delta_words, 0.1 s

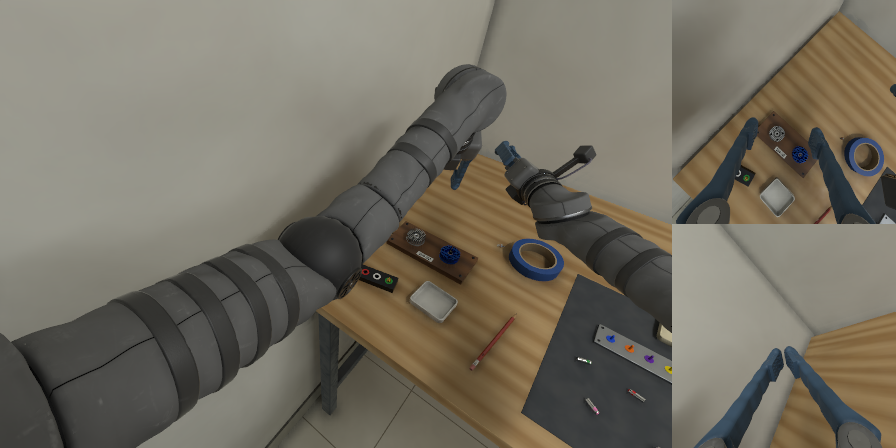R 384 416 687, 1 11 99, 84 53 -6, 4. L 212 444 617, 5 90 44, 99 0 -11, 80. Camera 639, 1 68 73, 100 -1 0

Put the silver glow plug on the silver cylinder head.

R right 29 down 27 near 3 tipnear 1 cw 15 tipleft 39 open 3 L right 0
